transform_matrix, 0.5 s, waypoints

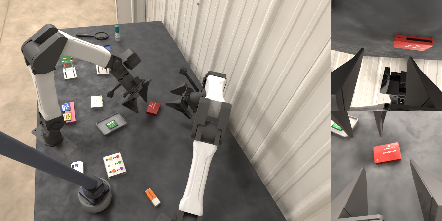R 464 36 99, -26 73 -64, 94 35 2, 75. L 381 129 51, 13 -74 -66, 99 16 1, 75. Camera -168 -325 800, 58 35 -73, 58 -81 8
right matrix: -0.233 0.938 -0.258 0.464 0.592 0.347 0.727 0.036 0.772 0.017 -0.636 0.099; gripper: 0.075
left matrix: -0.098 0.987 0.131 0.381 0.653 0.163 -0.740 0.129 -0.751 0.014 -0.660 0.051; gripper: 0.075

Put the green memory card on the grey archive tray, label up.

left matrix: -0.214 0.936 0.279 0.430 0.632 0.351 -0.691 0.109 -0.745 0.029 -0.667 0.039
